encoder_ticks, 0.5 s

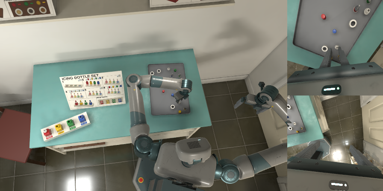R joints 115 58 -86 116 -66 107 -118, 481 -321 319, 0 0 -100, 0 -100 0, 128. L joints 82 28 -83 114 -95 96 -43, 523 80 74, -1 0 -100, 79 -61 -1, 27. Torso joints 645. Base. Camera -121 212 1659, 36 8 -93, 27 -96 2
3359,2709,1074,3365,1296,3264,703,128,2976,2365,1101,3341,963,3137,1564,27,645,0,0,2048

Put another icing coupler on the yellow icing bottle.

3358,2709,1075,3365,1296,3263,703,128,2967,2350,1095,3325,944,3128,1562,27,645,0,0,2048
